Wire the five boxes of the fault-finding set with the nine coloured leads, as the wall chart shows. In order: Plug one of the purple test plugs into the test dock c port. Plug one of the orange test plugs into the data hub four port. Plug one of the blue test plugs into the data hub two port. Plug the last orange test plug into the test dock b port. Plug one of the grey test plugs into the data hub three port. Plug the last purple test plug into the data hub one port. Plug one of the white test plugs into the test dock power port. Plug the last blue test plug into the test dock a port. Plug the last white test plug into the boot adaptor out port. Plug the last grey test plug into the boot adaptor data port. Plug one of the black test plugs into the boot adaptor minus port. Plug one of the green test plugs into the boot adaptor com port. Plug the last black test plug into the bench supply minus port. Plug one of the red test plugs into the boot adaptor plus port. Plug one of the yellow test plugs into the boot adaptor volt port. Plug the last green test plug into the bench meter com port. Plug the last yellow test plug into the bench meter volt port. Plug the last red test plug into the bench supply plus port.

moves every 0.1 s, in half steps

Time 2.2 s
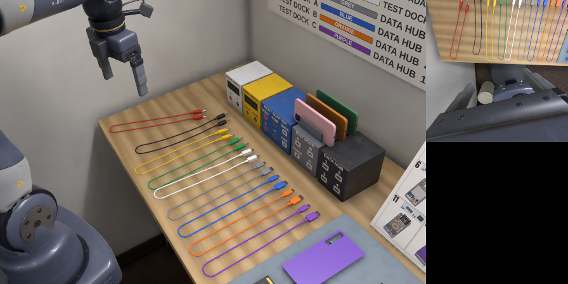C541 R440618436501600501575500434110e400541364

R501500498
E492492
E477476
E463463
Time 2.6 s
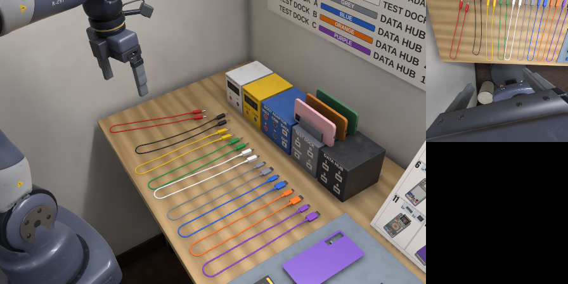C541 R440618436501600501575500434110e400541364

E464464
hold
hold
hold
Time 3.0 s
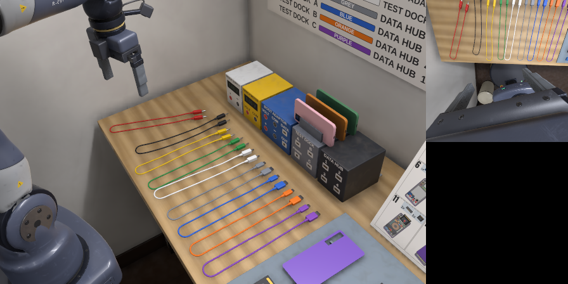C541 R440618436501600501575500434110e400541364

hold
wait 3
R516510493501502498496
R536522486504504498488
R556534479504506498500
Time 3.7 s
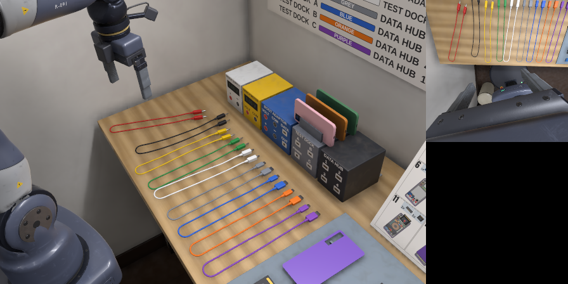C541 R442620435502600501575500434104e400541364

R571542474505506496491
R582550471505508496500
R583552469506508494491
R584552470506508494500
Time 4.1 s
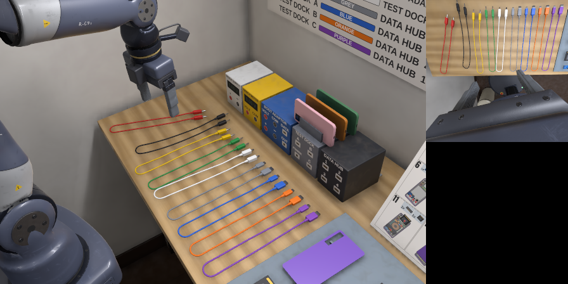C541 R460631429504600505571501429082e405541368

R585552469504508493492
R585552469504508493500
R583550469504508493491
R585552469504508493500
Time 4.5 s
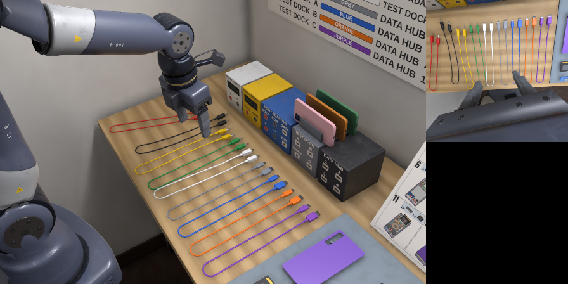C541 R476641424508599508567501426070e415543374

R585550469505508491492
R585552469505510491500
R585552469504510493492
R587552470504508493500
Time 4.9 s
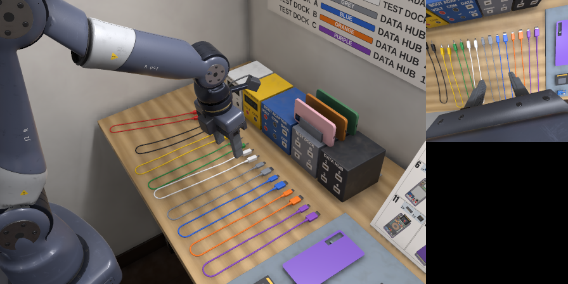C541 R494652417513599510562500421053e429547377

R584550470505508491491
R583550469505508491500
R583550469504508493492
R583550469504508493500
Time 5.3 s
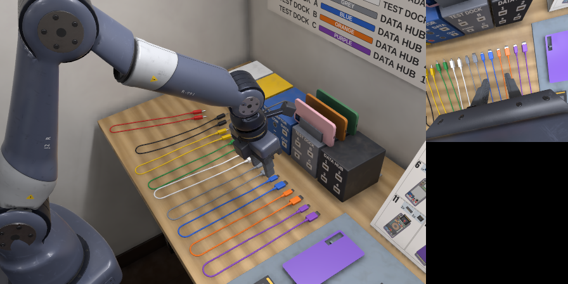C541 R515665410519597513556500417032e444554378

R584550470504508493493
R576546473504508493500
R565540475504508493500
R548528482
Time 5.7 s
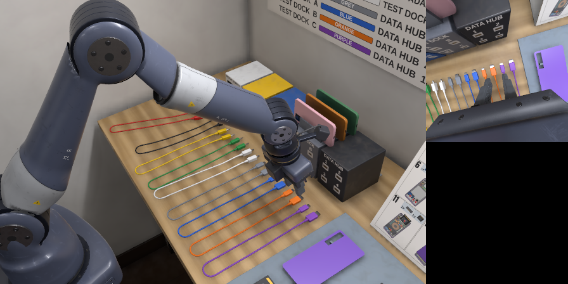C541 R530675405523596515552501414025e457564377

R532518489500502496500
R515508495
R504500498501502498497
hold
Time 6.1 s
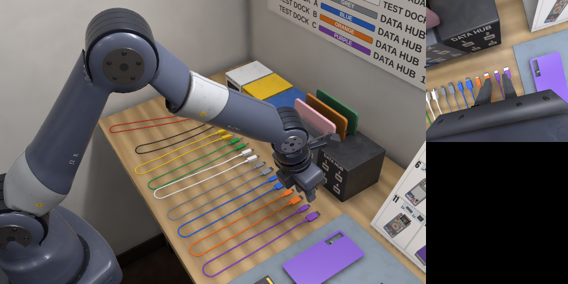C541 R537678402525596515550500413022e460566377

hold
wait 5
R497498498
hold
hold
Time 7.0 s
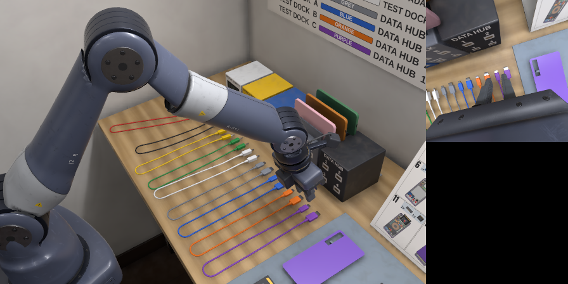C541 R536678402526595515550500413022e460566377

hold
R497500501500500500496
R497506501
R497510501
R497510501
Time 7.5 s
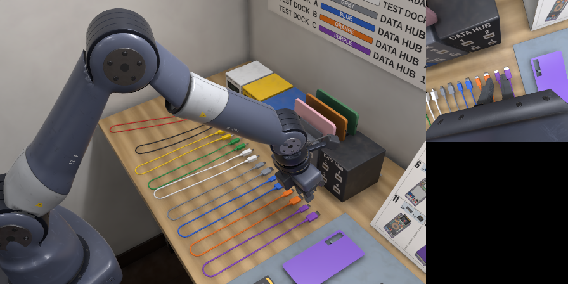C541 R536679403526596515550500413018e461567377

R496510500
R496510500
R497510501
R497510501
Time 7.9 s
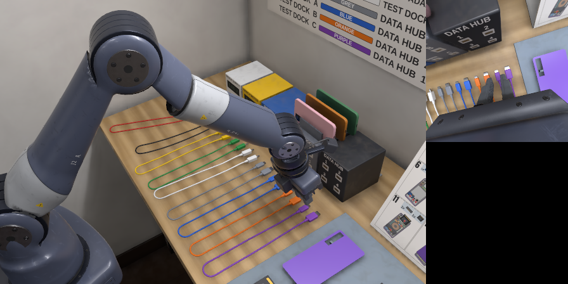C541 R536682403526596515550500413018e461568378

R496510500
R497510501
R498510499
R498508499
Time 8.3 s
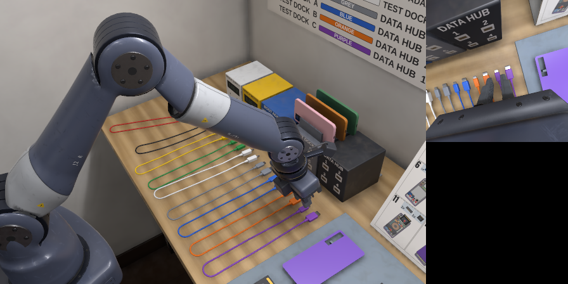C541 R535684403526596515550500413018e462569378

R498508499
R498510499
R498512499
R498510499
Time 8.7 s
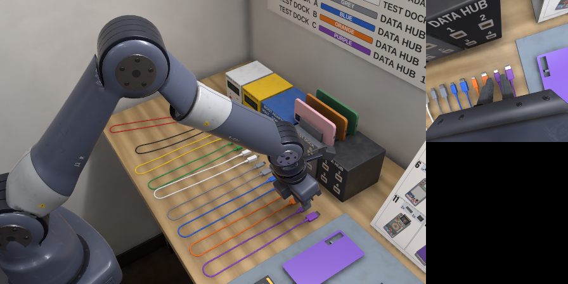C541 R535687403525596515550500413018e464570378

R497510501
R499510502
R500510500
R498510499
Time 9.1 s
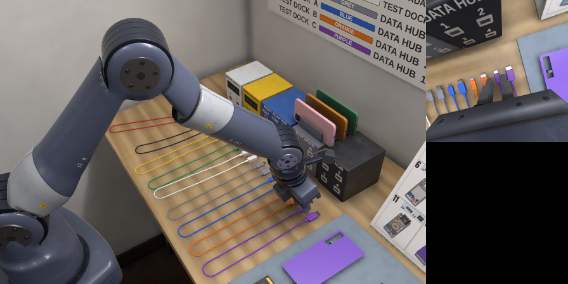C541 R535689403526596515550500413018e465571379

R498510499
R498510499
R500510500
R498510499
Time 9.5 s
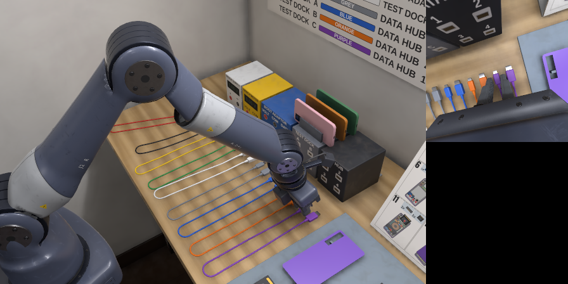C541 R535692403526596515550500413018e466573379

R498510499
R498498499
hold
hold
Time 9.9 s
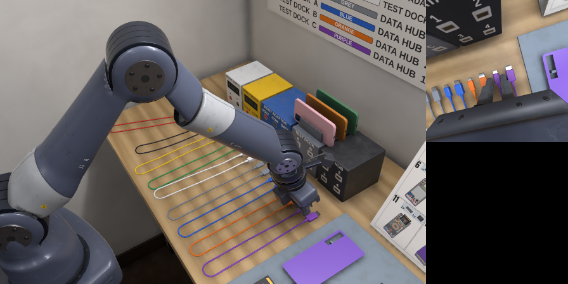C541 R535692403526596515550500413018e466573379

hold
hold
hold
R500498500500500500482
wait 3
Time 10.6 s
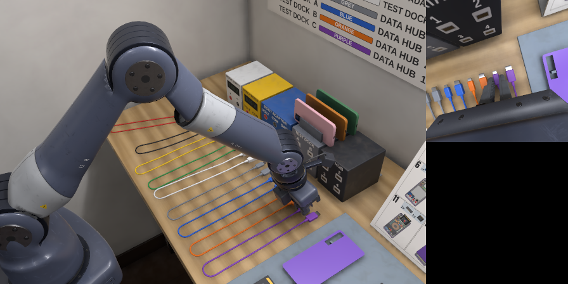C541 R535692403525596515550500413012e466573379

hold
hold
R498482499
R499462502
R498442511
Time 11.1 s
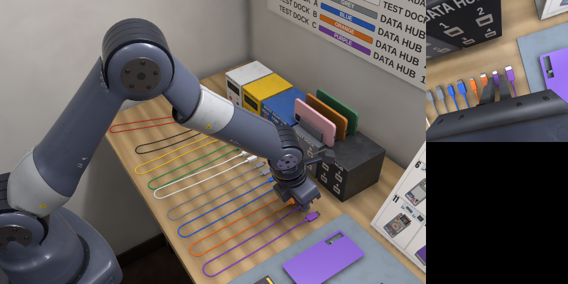C541 R535689403526595515550500413012e464571379

R499434525
R503448550
R507470576
R509490588
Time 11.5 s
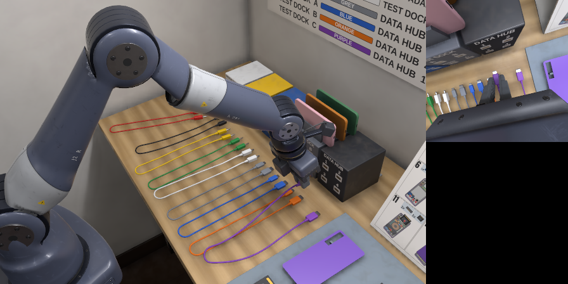C541 R536677414525596515550500413012e460568383

R507502583
R505522563
R503538539500498500500
R502538517
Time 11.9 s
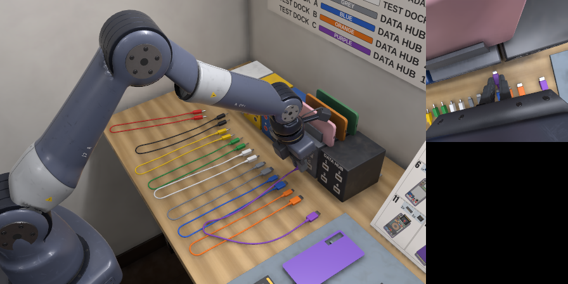C541 R537682428525596515550500414012e463574391

R498528503
R499514497
R499502497
hold
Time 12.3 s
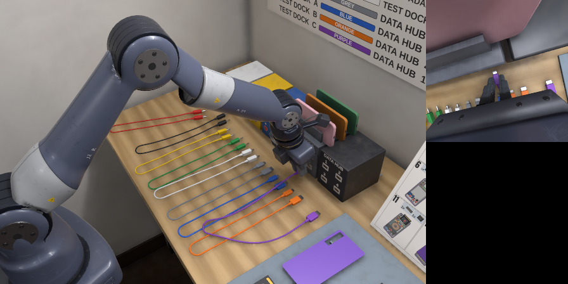C541 R537686428525596515551500414012e464576391

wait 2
R500498500500502500500
R503498502
R507498504
R507498504
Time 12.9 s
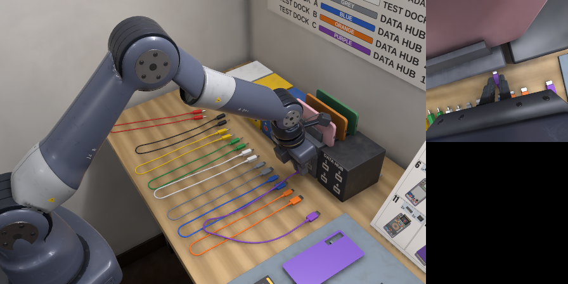C541 R538686429525596515550500413012e465576392

R507498504501500498500
R507498504
R509500505
R510498506
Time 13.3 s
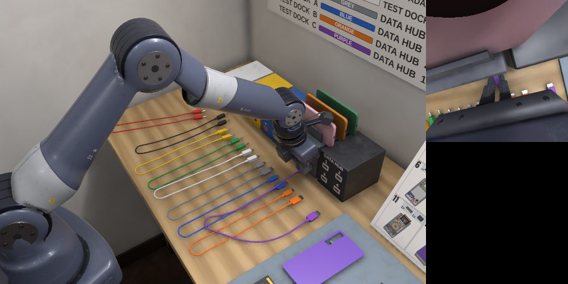C541 R539686430525596515550500413012e465577392

R512498507
R514500508
R517500507
R520500509
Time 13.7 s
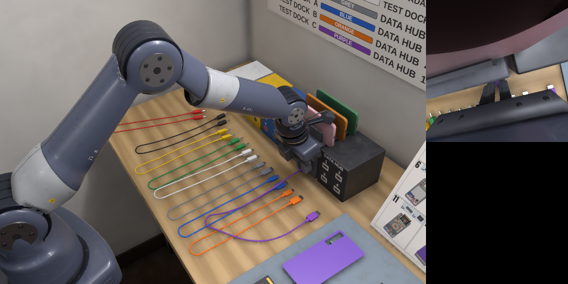C541 R541686431524596514550500413012e466579393

R517498507
hold
hold
R507500504
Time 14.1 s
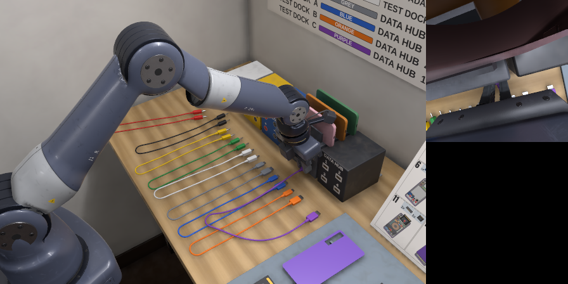C541 R541686431523596514550500413012e466579393

R500500500503500495510
R498498499
hold
hold
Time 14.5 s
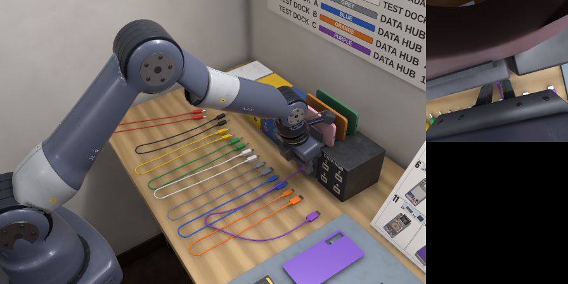C541 R541686431525596515550500413022e466578393

R498496499
R498478496
R494458490
R483456462500500500503
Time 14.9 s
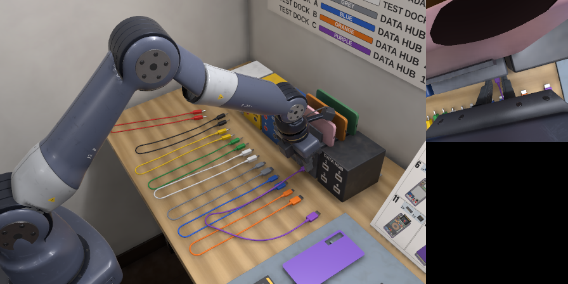C541 R540681430526595515550500413022e464575391

R471470435500500500504
R466484423
R465496424
R472500440
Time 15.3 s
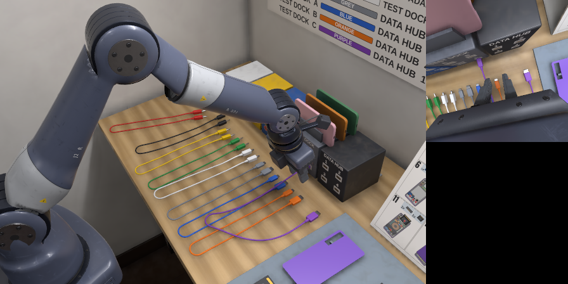C541 R534677415526595515550500413026e459567383

R481500461
R490500481
hold
hold
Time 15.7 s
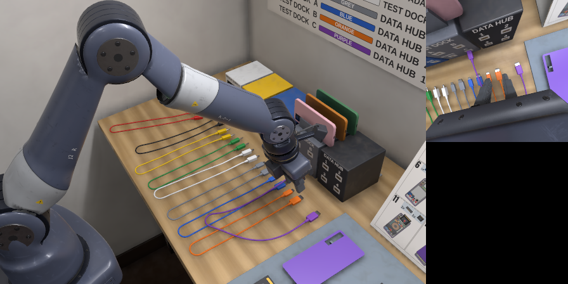C541 R532678409526596515550500413026e457565380

hold
hold
R499518497
R499538495
R499546495
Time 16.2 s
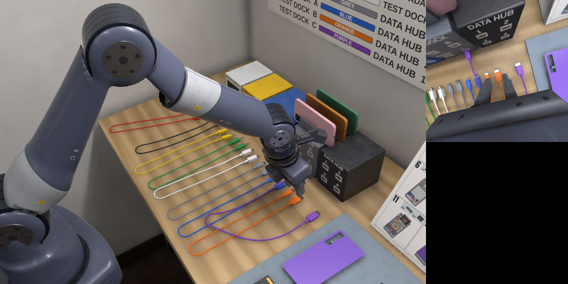C541 R532682409525596515550500413026e460567381

R499542497
R498532499
R498522499
R498516499
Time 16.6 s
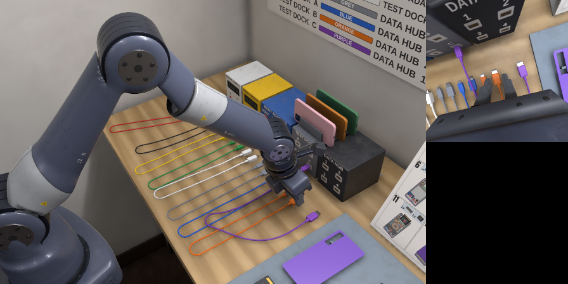C541 R532689409525596515550500413026e463571382

R500514500
R498510499
R498506499
hold
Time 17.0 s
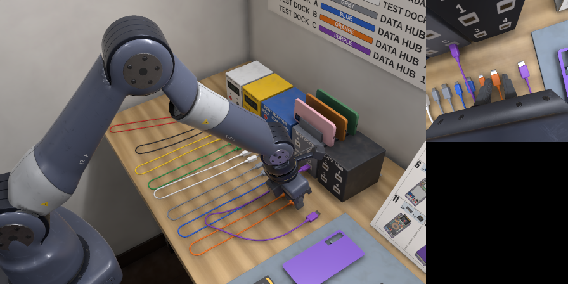C541 R532692409526596515550500413026e464572382

hold
R500500500500500500474
hold
hold
hold
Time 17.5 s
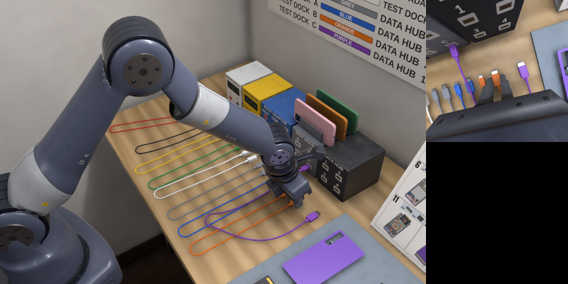C541 R532692409526596515550500413016e464572382

hold
hold
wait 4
R498482499
R500460500
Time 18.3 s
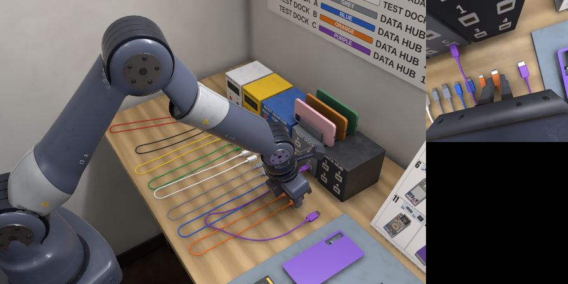C541 R532692409525596515550500413016e464571382

R511436497
R528428496
R555450493
R578482490
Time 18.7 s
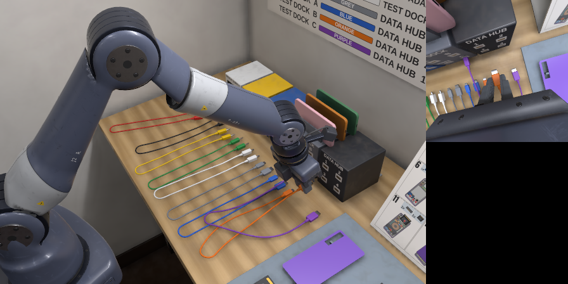C541 R538678408526596515550500413016e461568380

R568516491499500502500
R545536494
R520540498
R505532499
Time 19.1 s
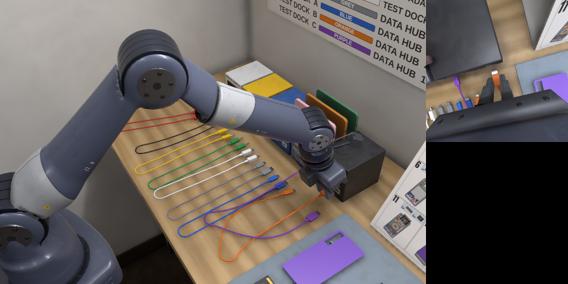C541 R549684407524596514550500413016e469577380

R500516500
hold
hold
hold
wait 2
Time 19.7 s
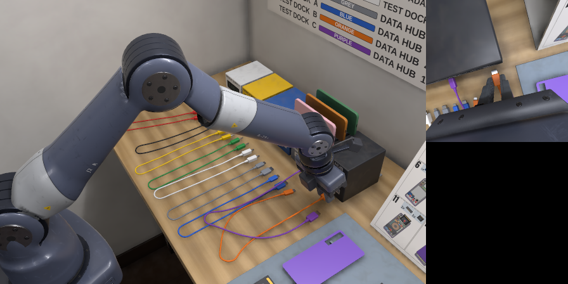C541 R549686407525596514550500413016e470579380

R502496501
R505496503
R507498504
R509498505
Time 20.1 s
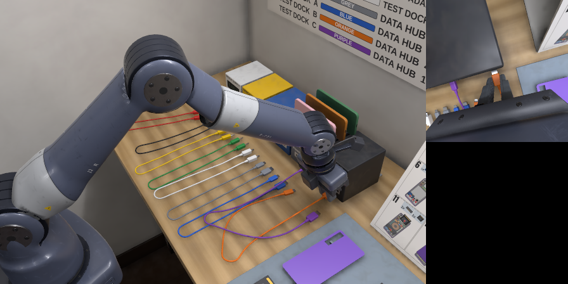C541 R550686408525596514550500413016e471579381

R509498505
R509498505
R510498506
R512498507
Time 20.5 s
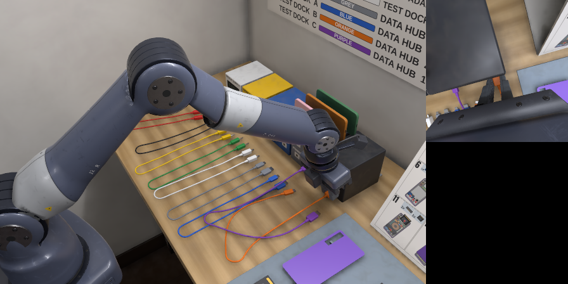C541 R552686409524596514550500413016e472581381

R514498508
R516498509
R517498510
R514498508
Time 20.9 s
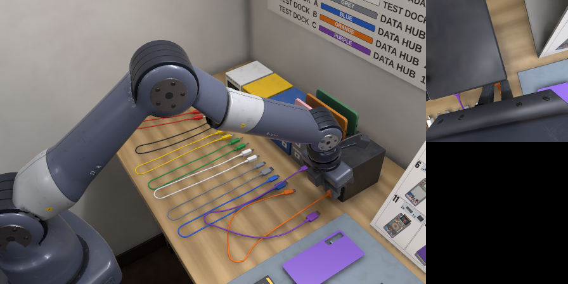C541 R553686409523596514550500413016e473582382

hold
hold
R507498504
R500500500503500495510
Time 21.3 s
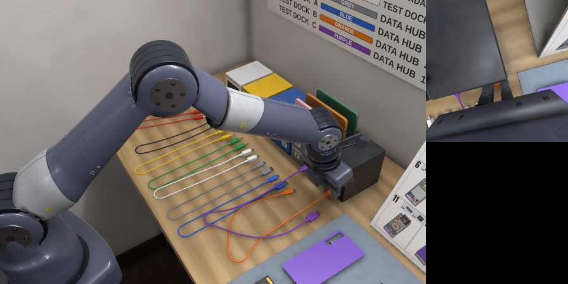C541 R553686409523596513550500413016e473582382

hold
hold
R498498499
R497494498
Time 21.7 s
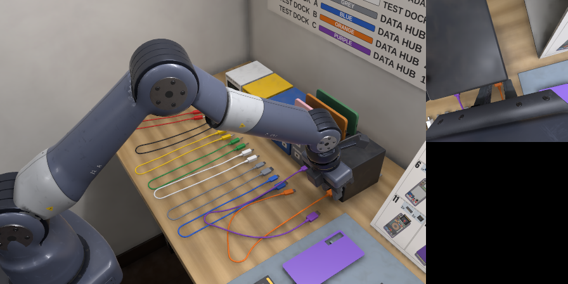C541 R553686409525596514550500413026e472582382

R497476498
R492460502
R469458514
R440468528
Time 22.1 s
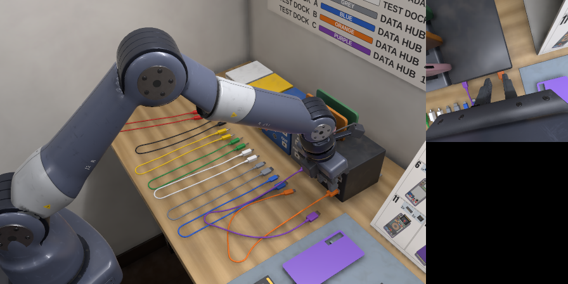C541 R549679412525596515550500413026e469577382

R419480536
R412494539
R416500537
R428500532500500500500
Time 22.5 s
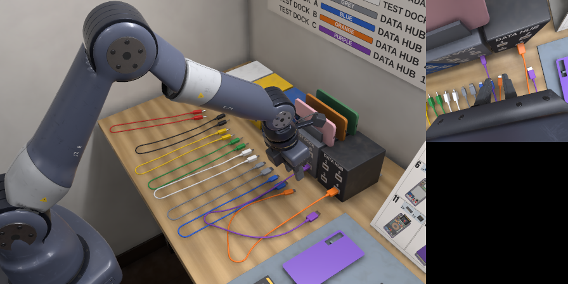C541 R531678420525596515550500413026e458567385

R446500524
R462500517
R483500506
hold
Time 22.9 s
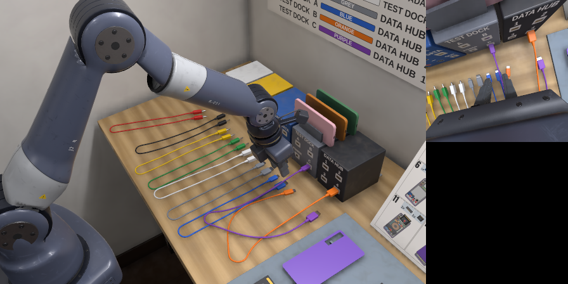C541 R524678423525596515550500413026e454564387

hold
R498498499
R498498499
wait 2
R510512487
R520524474501500498496
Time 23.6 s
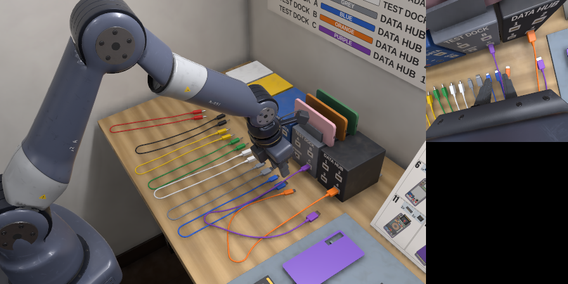C541 R525679422525596515550500413026e455565387

R524536467
R519540472500500500500
R510536487
R498528503
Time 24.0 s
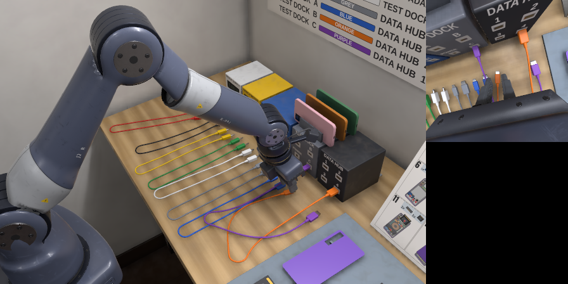C541 R529687417525596515550500413022e461569386

R489516515
R485502521
R485498526
R486498524
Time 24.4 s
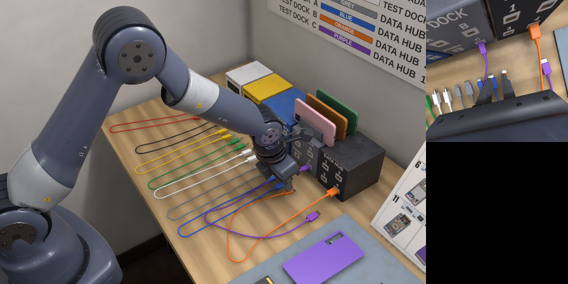C541 R527689420525596515550500413022e460570389

R489504515
R493508508
R497510501
R498510499500500500504
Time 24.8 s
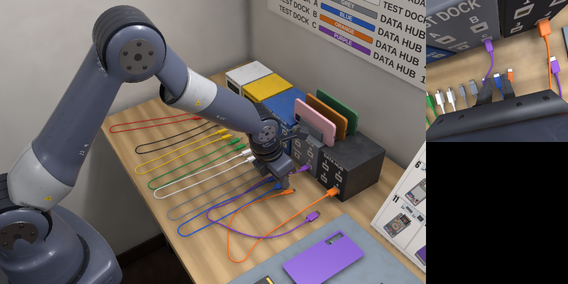C541 R525690423526596515550500413022e460571390

hold
hold
R494512494
R490512489
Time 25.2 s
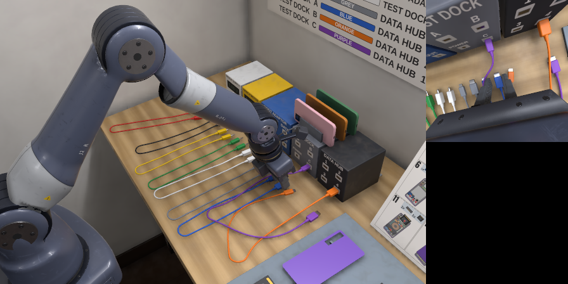C541 R525690424526595515550500413025e460571390

R488514488
R489516491501500503475
hold
hold
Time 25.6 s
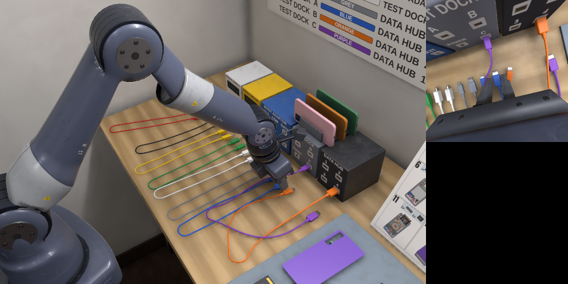C541 R524690422527595515550499413017e460570390

hold
hold
hold
hold
